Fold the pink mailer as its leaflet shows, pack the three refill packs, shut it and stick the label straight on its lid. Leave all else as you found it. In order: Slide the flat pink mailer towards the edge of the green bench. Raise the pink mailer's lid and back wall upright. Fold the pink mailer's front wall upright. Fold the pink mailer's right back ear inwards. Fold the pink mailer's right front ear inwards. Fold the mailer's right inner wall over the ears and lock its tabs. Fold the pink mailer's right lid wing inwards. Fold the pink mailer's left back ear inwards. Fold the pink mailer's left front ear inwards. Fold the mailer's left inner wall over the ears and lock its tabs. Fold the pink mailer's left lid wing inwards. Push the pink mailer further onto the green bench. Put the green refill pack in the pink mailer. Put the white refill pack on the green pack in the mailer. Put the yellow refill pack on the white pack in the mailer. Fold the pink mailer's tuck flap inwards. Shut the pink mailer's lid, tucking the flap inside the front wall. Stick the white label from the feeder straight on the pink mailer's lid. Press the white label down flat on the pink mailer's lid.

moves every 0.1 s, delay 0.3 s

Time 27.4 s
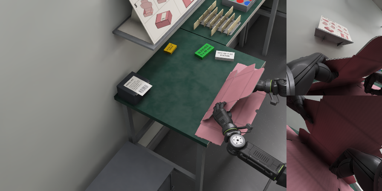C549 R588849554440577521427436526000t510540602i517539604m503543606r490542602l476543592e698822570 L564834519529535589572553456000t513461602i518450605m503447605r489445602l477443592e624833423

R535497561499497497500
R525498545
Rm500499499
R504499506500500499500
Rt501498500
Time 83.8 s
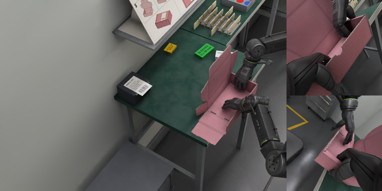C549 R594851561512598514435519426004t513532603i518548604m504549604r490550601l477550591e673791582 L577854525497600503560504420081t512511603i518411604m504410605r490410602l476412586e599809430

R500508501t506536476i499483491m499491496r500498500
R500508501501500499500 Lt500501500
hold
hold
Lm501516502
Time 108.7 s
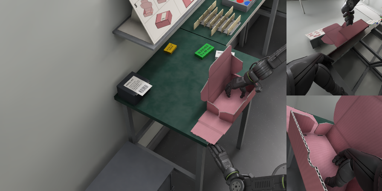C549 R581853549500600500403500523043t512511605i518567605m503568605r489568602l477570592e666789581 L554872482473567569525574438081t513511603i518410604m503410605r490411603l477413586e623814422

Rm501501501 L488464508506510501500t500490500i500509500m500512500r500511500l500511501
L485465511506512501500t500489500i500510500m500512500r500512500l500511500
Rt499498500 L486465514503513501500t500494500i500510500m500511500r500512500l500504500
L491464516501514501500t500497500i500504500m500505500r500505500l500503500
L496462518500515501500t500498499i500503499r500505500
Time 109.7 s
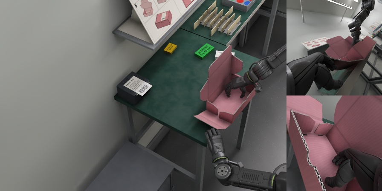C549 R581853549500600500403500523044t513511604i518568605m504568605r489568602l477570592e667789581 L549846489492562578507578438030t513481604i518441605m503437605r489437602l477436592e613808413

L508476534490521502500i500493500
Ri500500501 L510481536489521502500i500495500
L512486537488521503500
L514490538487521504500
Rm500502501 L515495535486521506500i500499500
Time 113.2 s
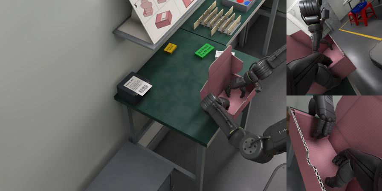C549 R581853549500600500402500522043t512511604i518567605m503568605r489568602l477570592e667789581 L562850521502600503441504419021t513476603i518444605m503442605r489442602l477444592e577793438

hold
Rt500494501
hold
hold
L498503498498499502500t502485496i499511497m501507498r500505498
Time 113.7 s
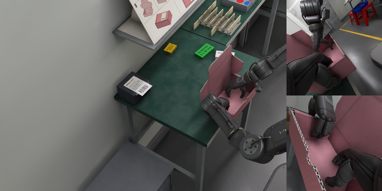C549 R581853549500600500402500522043t513512605i518567605m504568605r489568602l477570592e667789581 L562850521502600503442504418020t513476604i518444605m503443605r490442603l477445592e577793438

Rt500493500 L498504499497499503500t502486496i499510497
Rm499501501 L498505499495499503500t502487496
L498507499494499503500t501488497i499509498r500504499
L499508499493499505500m500506499
Rt500492500 L499509499491500506500r500503499
L499509498490500507500i499508498
Rm499500501 L498510498489499507500
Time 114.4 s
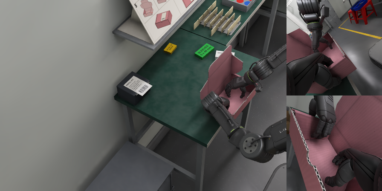C549 R581853549500600500402500522043t513512605i518567605m503568605r489568602l477570592e666789581 L562850522500600499443499418021t513477604i518444605m504443605r490443602l477445592e576793439

Rt500491500 L498510498489499507500m500505499r500500501l500501500
L497510498490499506500
L497510497491499506500
L497510497491499505500
Rt500491500
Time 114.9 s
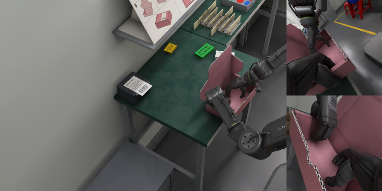C549 R581853549499600500402499522043t513512604i518567605m503568605r489568602l477570592e666789581 L562851522490599488443484419022t513478604i517445605m504442605r490443601l477446592e575792442

Rm499499501
L497510496496500502500
Rm500499501
Rt501493500
Lr500502499l500501500
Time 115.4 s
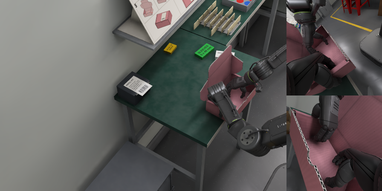C549 R581853549499600500402499522045t512510604i518567605m503568605r489568602l477570592e666789581 L562851522486597480445476420022t513478604i517445605m504441605r490442602l477447592e575791445

Rt500494500
hold
Rt500505500i500497500m500498500
Rt500513499i500494500m500496499
Rt501518498i500492499m500495499
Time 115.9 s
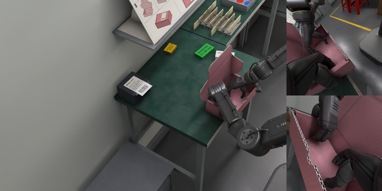C549 R581853549499600500402499522046t513509604i518567605m503568605r489568602l477570592e666789581 L562852522485597479445474421020t513477604i517446604m504443605r490443602l477447592e575791445

L498506497501499498500t502476491i500512496m500508498r500502500l500501500
Rt501512499i500498500m500499500 L498504497506499495500t505464481i500520492m500512496r500504499l500502499
Rt500508500i500503501 L497501497510500492500t505463480i500520492r500504499
Rt500506500i500505501m500502501 L499498498513500491500t505464479i499518492m500510496r500504499l500502500
Rt501504500 L500497500513500491500t505467481i498515494m500507498
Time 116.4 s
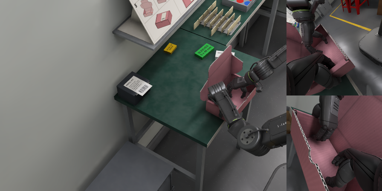C549 R582854549500600500402500522037t513513604i518560604m503564604r489568602l477570592e667789581 L562852522485597479445474421018t513476604i517447604m504444605r490444601l477448592e575791445

Rt501504500i500506501m500503501 L501497500512500491500i496517492m500509497r500502500l500501500
Rt501503500 L501498501509500494500t505468480m501509496r500502500l500502499
Ri500506501 L502498502i498519491m501510495l501503499
Rt501502500
Ri500507501 Lr501503499
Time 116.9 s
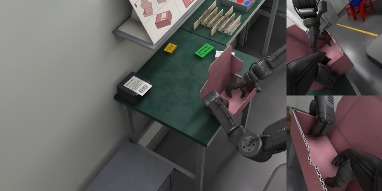C549 R581854549501600500402501522038t512511604i517560604m503564604r489568602l477570592e667789581 L561852520497600495443494418004t513468602i518452604m503451604r490449601l477449592e576793439

Rm500503501
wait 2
Rt501502500 L502500503499500501500t506470483i498516492m501508496
L502501503496500503500t505476488i498513494m501507496r500501500l501502500
Rm500503501 L502502503494500504500t504480491i499510495m500505497
L502503504493500505500t504483493i501509496
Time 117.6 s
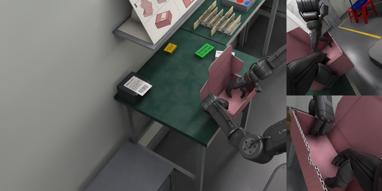C549 R581854549500600500402500522039t512510604i517561604m504564604r489568602l477570592e667789581 L561851520500600499443499418004t513468602i519453604m503451604r490449601l477449591e576793438

L503504503492500505500t503485494i500507497m500504498
L503505503491500506500t503487495i500506498m500503499r499500500
L503506503490500506500t503487496i500505498m500502499
L502506503491500507500t503488496i500504498l499500500
L502506502492500505500i500503499
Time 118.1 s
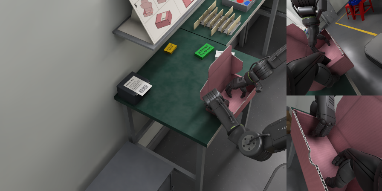C549 R581854549500600500402500522039t512511604i517561604m504565604r489568602l477570592e667789581 L561852521493599490443488418005t513470603i517453604m503452603r490450601l478451592e576792440

L501504502495500504500i500502500m500501500
L501504501496500502500t502488496
L501504501497500502500
Lt502489497l500501500
hold
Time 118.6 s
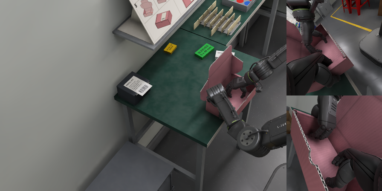C549 R581854549500600500402500522039t512511604i517561604m504565604r489568602l477570592e667789581 L561853521486597480445476420006t513471603i518453604m503452603r489450601l477451592e575791444

hold
L501502501503500498500t501495498i500502499m500501499
L501501500507500495500t500500499i500501500m500501500l500499500
L500500499511500492500t500501500i500499500m500499500r500499500l500498500e501501488
L500498499512500492500t500501500i500497500m500498500r500498500l500497500
L499495499512500491500t500501500i500496500m500496500r500497500l500497500
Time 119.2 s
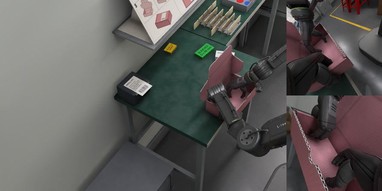C549 R581854549500600500402500522039t512511604i517561604m504565604r489568602l477570592e667789581 L561853521485597479445474421007t513471603i518453604m503451603r489450601l477452592e575791445

L499492499512500492500t500502500i500496500m500496500r500496500l500497500
L499486499509500493500t500508500i500490501m500490501r500491501l500489500
L500479499507500496500t500514501i500485501m500485502r500486501l500486500
L500468499504500497500i500486501
L499460499502499498500l500492500
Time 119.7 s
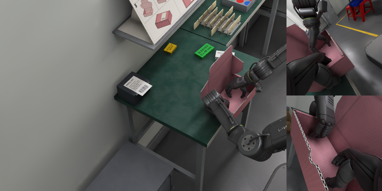C549 R581854549500600500402500522040t512511604i517562604m504565604r489568602l477570592e667789581 L561851521497600495443494418014t513475604i518449604m503448603r489447601l477448592e575792439

L498458498501493498500m500497500r500497500l500495500
L495460495499486497500
L488464485497474495500
L480468475496465493500
L474477469496460489500
